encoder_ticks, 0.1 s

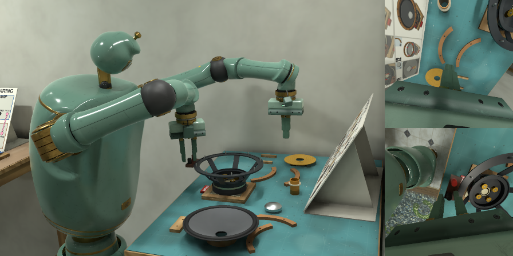R joints 127 -6 -96 103 -99 93 137, 353 101 119, 0 0 -100, 86 51 0, 24. L joints 127 40 -110 72 142 -108 -23, 625 305 149, 0 0 -100, -100 -5 0, 0. Torso joints 192. Base. Camera 939 -1210 616, -38 88 -27, 92 38 -7
3491,1981,957,3221,927,3104,3612,24,3488,2500,794,2863,3666,814,1781,0,192,0,0,2048

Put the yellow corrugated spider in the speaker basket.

3517,2020,972,3226,948,3128,3570,24,3474,2525,751,2832,3643,867,1955,0,192,0,0,2048
